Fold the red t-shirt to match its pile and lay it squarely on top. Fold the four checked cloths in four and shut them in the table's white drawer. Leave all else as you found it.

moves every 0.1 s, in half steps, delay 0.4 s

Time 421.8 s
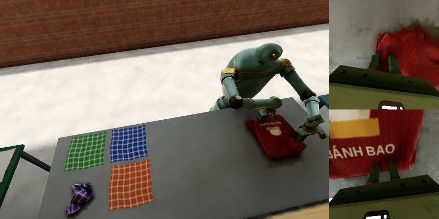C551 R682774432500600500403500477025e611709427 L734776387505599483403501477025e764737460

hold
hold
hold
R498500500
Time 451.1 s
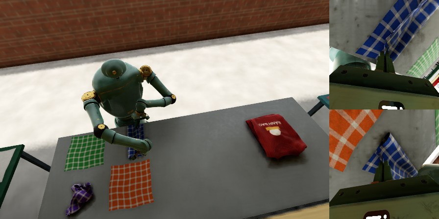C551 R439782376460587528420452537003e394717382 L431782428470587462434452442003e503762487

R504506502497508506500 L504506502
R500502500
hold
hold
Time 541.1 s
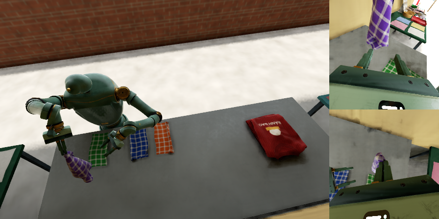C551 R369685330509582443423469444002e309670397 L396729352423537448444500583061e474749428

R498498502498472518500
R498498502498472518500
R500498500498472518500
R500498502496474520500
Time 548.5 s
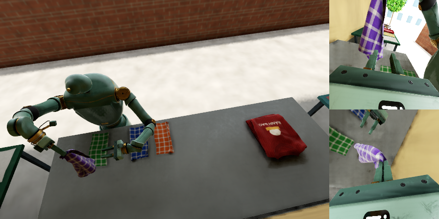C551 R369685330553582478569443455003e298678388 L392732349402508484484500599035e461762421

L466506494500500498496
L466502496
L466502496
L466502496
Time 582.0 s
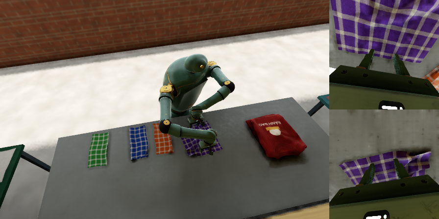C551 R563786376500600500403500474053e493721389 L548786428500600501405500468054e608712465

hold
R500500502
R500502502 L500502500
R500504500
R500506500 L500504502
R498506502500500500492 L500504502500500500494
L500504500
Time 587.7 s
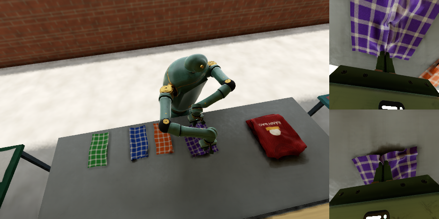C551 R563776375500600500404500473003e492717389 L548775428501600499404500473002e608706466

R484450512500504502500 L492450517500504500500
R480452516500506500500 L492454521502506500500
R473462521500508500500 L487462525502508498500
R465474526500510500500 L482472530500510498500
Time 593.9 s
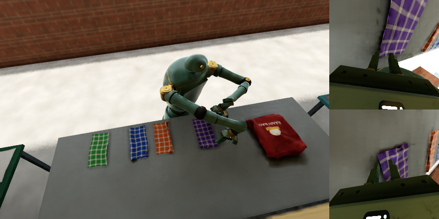C551 R591782392448585493416447489026e551718413 L583782447448585492416447488026e661736505

R492456497504500480500 L490456501502502480500
R488456497502500484504 L488456503504500484504
R487456494502500486500 L488456503502500486500
R487458494503500488500 L486456502501500488500
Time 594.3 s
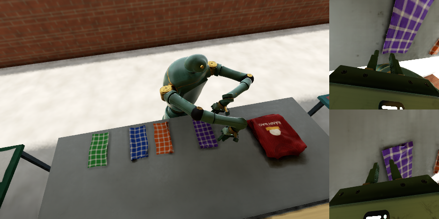C551 R593774392464593495408464487030e543712406 L586774448464593495408464487030e659723500

R487456494503500490500 L486458502501500490500
R484456496501500490504 L484458502503500490503
R484456496501500490500 L484456502501500490500
R483458494503500490500 L482456502501500490500
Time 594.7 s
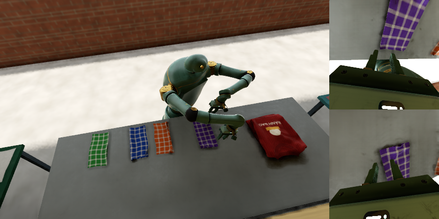C551 R591765391474597496404474487034e534707402 L583765448474596496404474487034e655711496

R485458494503500490500 L484456502501500490500
R486462496501500492500 L484462502501500492503
R488468497501500494500 L488470503501500494500
R492480499500500498503 L492482503
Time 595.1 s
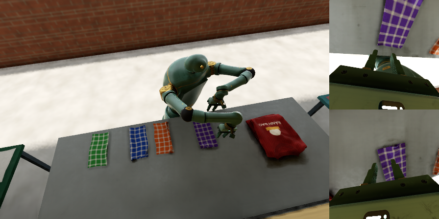C551 R588756389482598497403482486038e527702399 L580756448481598497403481487037e649701493

L498492502500500498500
hold
hold
hold
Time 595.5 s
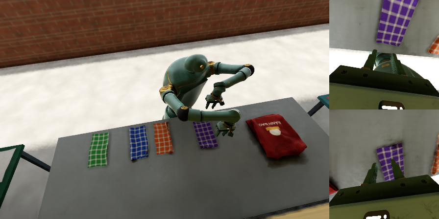C551 R585750389486599498402486486041e522699398 L577750449485599498402485487040e645695492

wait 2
B499499500
L498498500 B498498499
B495495498
B492492497
R498498502500500498500 B489489495
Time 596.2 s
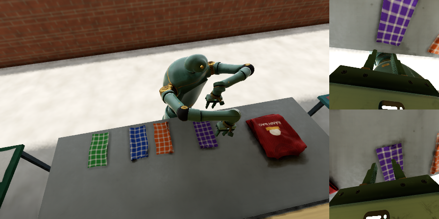C551 R585750389486599498402486486041e522699398 L577750449486599498402486487040e645694492

B487487494
R498498500 B484485493
R498498500 B481482491
B478479490
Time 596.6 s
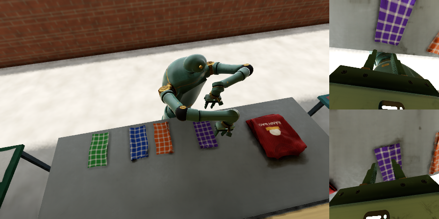C551 R581750389486599498402486487041e516699399 L573750449486599498402486487040e640694491

B476476489
B473474488
B471473487
B468470486
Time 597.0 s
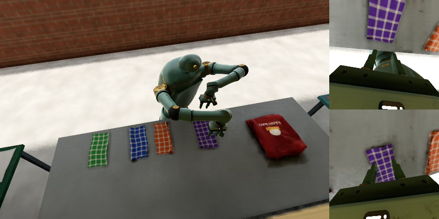C551 R566750389486599499402486490041e503699401 L560750449486599498402486490040e629694490

B466468485
B464466484
B463465483
B461463483
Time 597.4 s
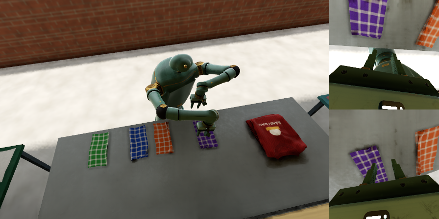C551 R548750390486599499401486493041e481699404 L543750451486599499401486493040e611694489

B460462482
B458460481
B456459481
B455457481
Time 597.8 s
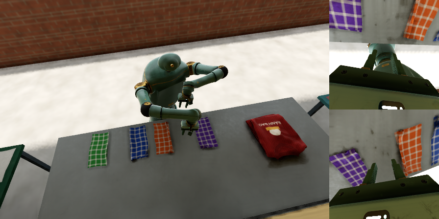C551 R521750393486599500401486497041e455699410 L519750454486599499401486498040e588694488

B454457480
B453456479
B453456479
B453455479
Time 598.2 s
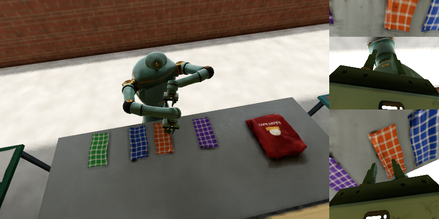C551 R485750398486599500401486503041e424699419 L487750459486599500401486504040e561694489

B452455479
B452455478
B452455478
B452455479
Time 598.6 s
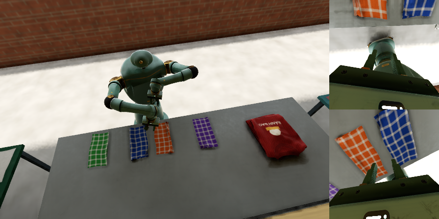C551 R455750405486599501401486509041e391699430 L460750465486599501401486509040e532694492

B452455479
B453456479
B454457480
B455458480
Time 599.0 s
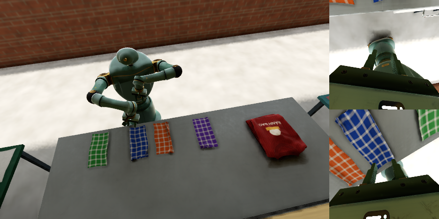C551 R420750414486599502402486515041e358699443 L430750474486599502402486515040e503694497

B456458480
B458460481
B458460482
B460462483
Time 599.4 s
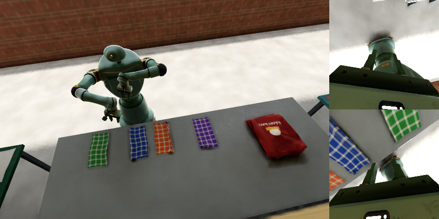C551 R388750426487599503403486521041e327699458 L400750485486599503403486521040e475694503

B462464483
B464466483
B466468485
B468469486
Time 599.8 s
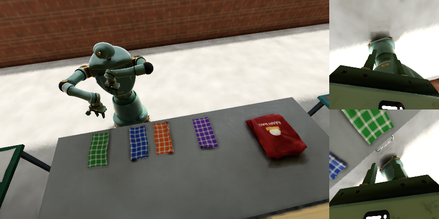C551 R355750439487599504405486527041e300699473 L371750498486599503405486527040e450694510

B470471487
B472474488
B475476489
B478478490
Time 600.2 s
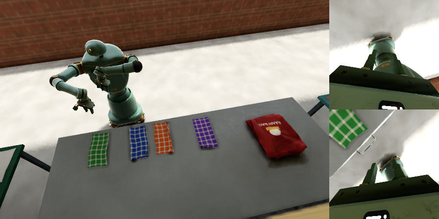C551 R332750450487599504406486531041e278699487 L350750508486599504406486531040e430694516

B480481491
B482484492
B485486493
B488488494
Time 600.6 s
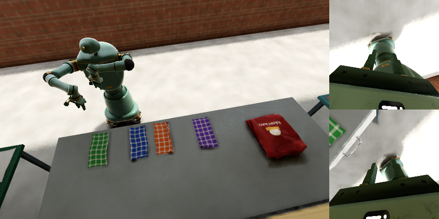C551 R316750458487599505407486534041e263699497 L337750516486599504407486534040e415694522

B491491496
B494494497
hold
hold
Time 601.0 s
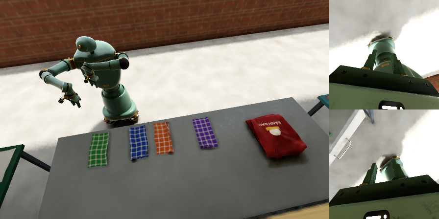C551 R304750465487599505408486536041e253699504 L326750522487599505408486536040e406694526

hold
hold
hold
L507504493494504497500
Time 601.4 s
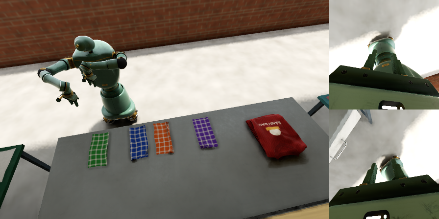C551 R302750466487599505408486536041e251699506 L324750523487599505408486537040e404694527

L516510480491510493503
L526516469485516490500
L531520459479522488500
L533522456476524485500
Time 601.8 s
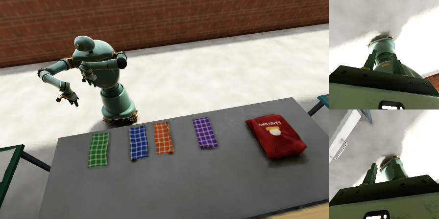C551 R302750466487599505408486536041e251699506 L324750523487599505408486537040e404694527

L533524456476524485500
L533524458476522485500
L531526457476522485503
L529526457478522485500
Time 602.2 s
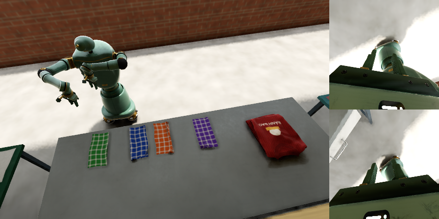C551 R302750466487599505408486536041e251699506 L330753515494600494413498549043e405696526

L527526459478524485500
L527524459476524485500
L525526461476524485500e511532495
L520526462476522485500e511538493
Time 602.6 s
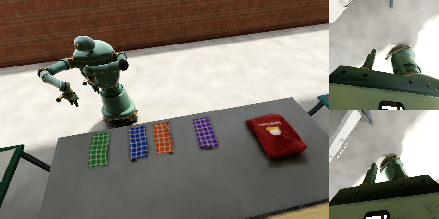C551 R302750466487599505408486536041e251699506 L337760505503597475425518563046e408700526

L518528464476522485504
L518528464476522485500
L516528464476522485500
L517532462476520483500
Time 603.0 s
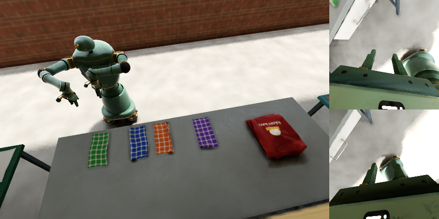C551 R302750466487599505408486536041e251699506 L342765497507592461437535570046e410707524

L517540458474516481500
L517544454472512483500
L517546456470512482503
L517548458470512480500
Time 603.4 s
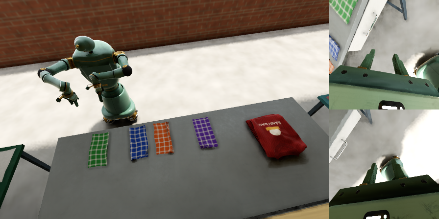C551 R302750466487599505408486536041e251699506 L345771489509583444453553571050e412715524

L515550459470512480500
L513552461470512482500
L510552463472512483500
L510554465472510483500
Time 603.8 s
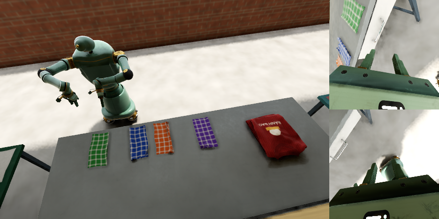C551 R302750466487599505408486536041e251699506 L349780479513568428468572562053e412725523

L508554467472510483500e476542497
L505546474476510485500
L502532484483508488500
L501518492491504495500
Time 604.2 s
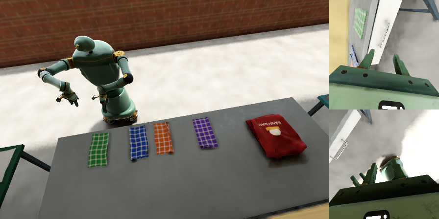C551 R302750466487599505408486536041e251699506 L351791470515550415483586548053e409735522

hold
hold
L500498502
L500498500
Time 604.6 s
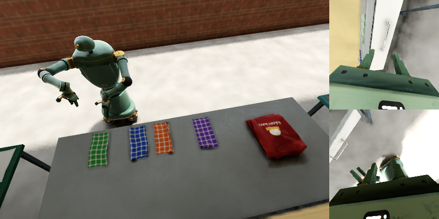C551 R302750466487599505408486536041e251699506 L352800465514535407495594534053e405741522

L501502490498500500500
L503508478496500498496
L504516464494500497500
L503518454492500499493
L504520448490500499500
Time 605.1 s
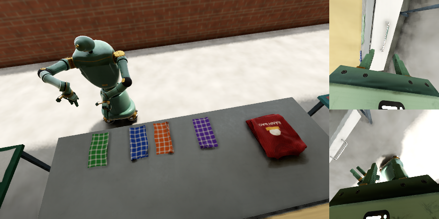C551 R302750466487599505408486536041e251699506 L352800464513534407495594533053e405741522

L502522448490500499497e479530504
L504522448490500499500e483538508
L504522452492500499500e481538508
L503518460494500499500e481528504
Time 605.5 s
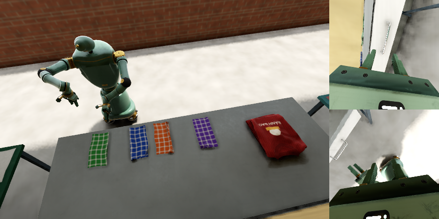C551 R302750466487599505408486536041e251699506 L353803457514529405496596529046e401744522

L501512470494500499500e482516502
L502504484
hold
hold
